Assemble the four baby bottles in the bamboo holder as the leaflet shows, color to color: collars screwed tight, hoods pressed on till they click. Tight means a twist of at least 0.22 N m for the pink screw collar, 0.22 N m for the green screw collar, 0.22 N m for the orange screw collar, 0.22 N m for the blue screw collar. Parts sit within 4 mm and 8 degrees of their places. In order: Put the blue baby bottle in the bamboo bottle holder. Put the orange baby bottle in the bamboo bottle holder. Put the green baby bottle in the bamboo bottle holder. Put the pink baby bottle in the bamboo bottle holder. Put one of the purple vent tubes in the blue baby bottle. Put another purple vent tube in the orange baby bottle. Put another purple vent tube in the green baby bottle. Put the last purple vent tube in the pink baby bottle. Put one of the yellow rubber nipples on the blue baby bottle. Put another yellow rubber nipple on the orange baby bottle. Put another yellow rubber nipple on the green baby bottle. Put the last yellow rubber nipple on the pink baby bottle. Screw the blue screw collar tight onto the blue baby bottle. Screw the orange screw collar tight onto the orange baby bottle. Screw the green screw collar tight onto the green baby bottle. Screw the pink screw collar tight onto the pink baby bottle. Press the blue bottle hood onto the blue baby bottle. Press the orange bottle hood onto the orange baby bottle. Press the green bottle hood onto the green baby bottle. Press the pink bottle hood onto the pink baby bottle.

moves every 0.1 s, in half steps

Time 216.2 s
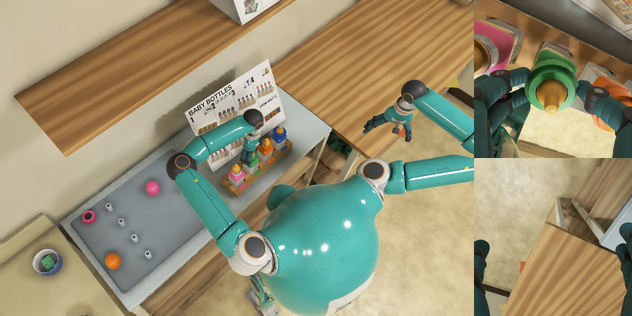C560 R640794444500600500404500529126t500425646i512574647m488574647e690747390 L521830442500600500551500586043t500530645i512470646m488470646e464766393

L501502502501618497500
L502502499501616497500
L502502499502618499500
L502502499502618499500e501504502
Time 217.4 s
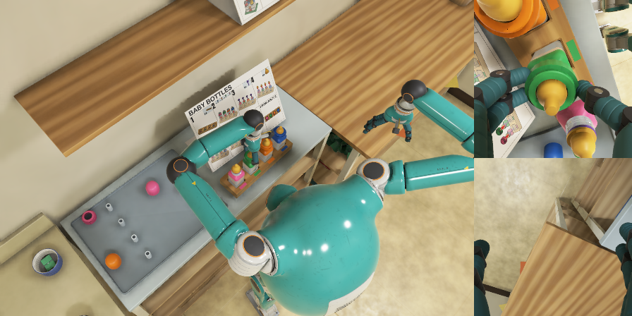C560 R640794444500600500404500529126t500425646i512574647m488574647e690747389 L522830441500600500516500401043t500530645i512470646m488470646e463772393

L497500499502600499500
L497500499502600499500t500475491i500521494
L497502499500574500500t500488497i500510498m500510498
L498502501500532500500t500501500i500500501m500499500
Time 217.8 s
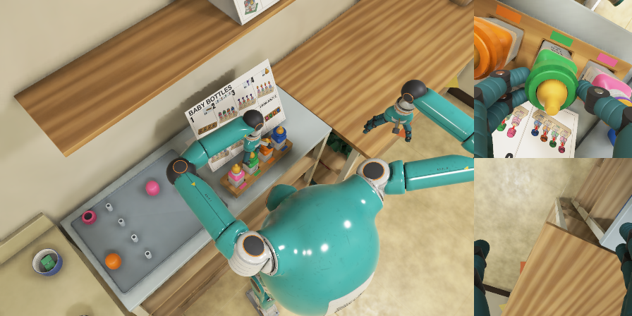C560 R640794444500600500404500529126t500425646i512574647m488574647e690747389 L522830441500600500456500410044t500531645i512470646m488469646e463774393

Lt500502500i500499500m500498500
Lt500502500i500497500m500497500
Lt500503500i500496500m500497500
L500500500t500504500i500495500m500495500
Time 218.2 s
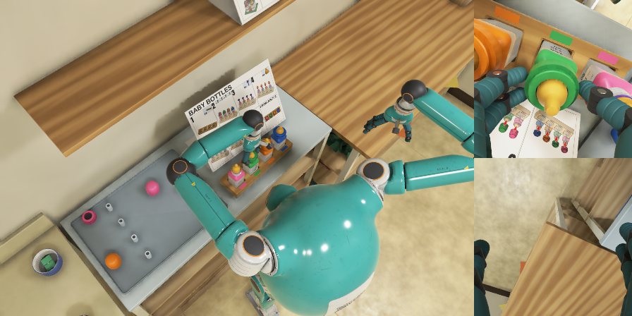C560 R640794444500600500404500529126t500425646i512574647m488574647e690747390 L521831441500600500455500411051t500534645i512466647m488466647e463774393

Lt500504500m500497500
hold
hold
hold
L500500500498470501500
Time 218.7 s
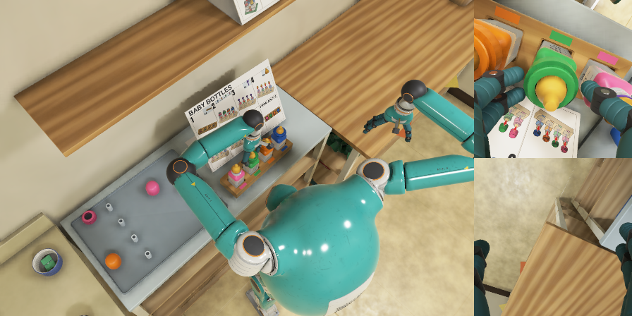C560 R640794444500600500404500529126t500425646i512574647m488574647e690747389 L522830441500600500458500409056t500537645i512463647m488464647e463774393

L503500501498422501500e503488501
L503500501499394503500
L501500502499384503500
L501500502498384501500
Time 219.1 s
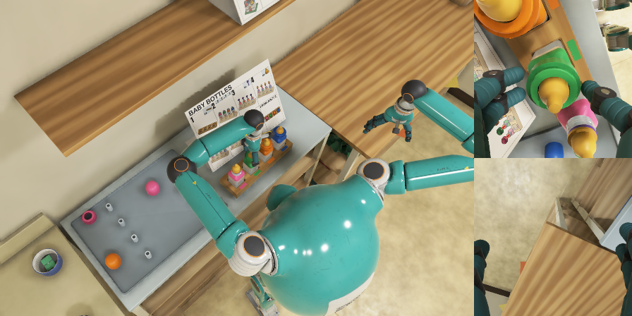C560 R640794444500600500404500529126t500425646i512574647m488574647e690747390 L522830442500600500535500406056t500537645i512463647m488464647e464772394

L501500502498384501500
L499500503498384501500
L499500503498382501500
L499500503498384501500
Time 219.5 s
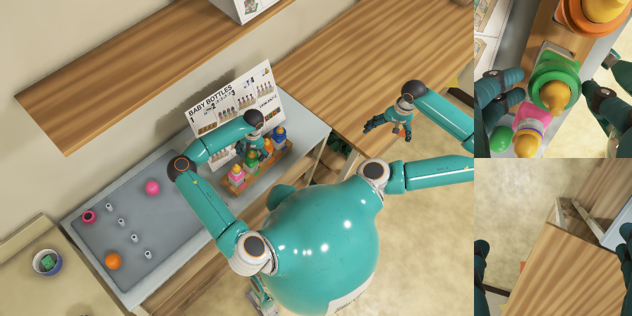C560 R640794444500600500404500529126t500425646i512574647m488574647e690747390 L522830442500600500591500457056t500537645i512463647m488464647e464770394

L499500503498384501500
L498500501498382501500e500484500
L498500501498382501500
L498500501498384501500
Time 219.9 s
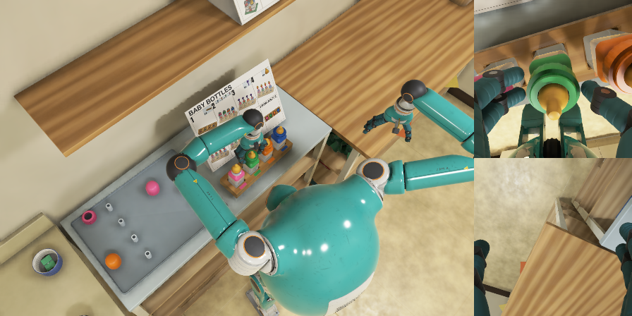C560 R640794444500600500404500529126t500425646i512574647m488574647e689747390 L521831442501600500585499553056t500537645i512463647m488464647e464768393

L500498500498384501500
L499500498496382502500
L499500498496384502500
L497500499498384501500
